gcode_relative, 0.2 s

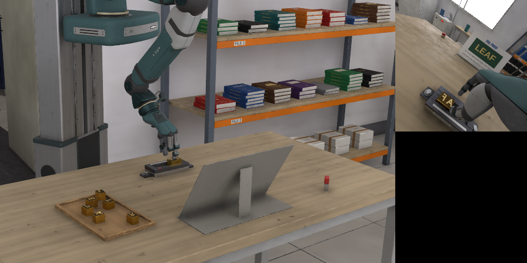R 299 -41 59, 7 13 -99, 89 -45 1, 18, tips 15 24 124, 15 70 126, 7 44 67. Base. Camera 1153 -1647 676, -41 87 -29, 90 43 2

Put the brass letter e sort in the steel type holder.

G91 G1 X-6.7 Y-47.0 Z10.9 A2.8 B-2.9 C-15.4 S18.5
M100 (middle) -0.5 -0.1 3.5
